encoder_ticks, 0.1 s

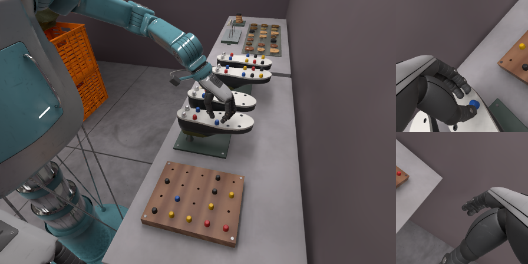R joints 29 34 -29 137 24 -107 46, 407 -197 240, 0 0 -100, 100 0 0, 96, tips 15 -12 123, 21 106 124, 4 106 125. L joints 34 58 -44 107 38 -59 41, 492 322 138, 0 0 -100, -100 4 0, 22, tips 15 -28 124, 24 -65 125, 6 -66 125. Torso joints 401. Base. Camera 627 -218 586, -26 68 -68, 94 34 -1
2380,2438,1721,3606,2321,832,2566,96,15,-12,123,21,106,124,4,106,125,2434,2713,1543,3263,2481,1375,2511,22,15,-28,124,24,-65,125,6,-66,125,401,0,0,2048

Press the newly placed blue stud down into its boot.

2380,2438,1721,3606,2321,832,2566,96,15,-12,123,21,106,124,4,106,125,2456,2691,1541,3231,2491,1371,2490,22,15,-28,124,24,-65,125,6,-66,125,401,0,0,2048
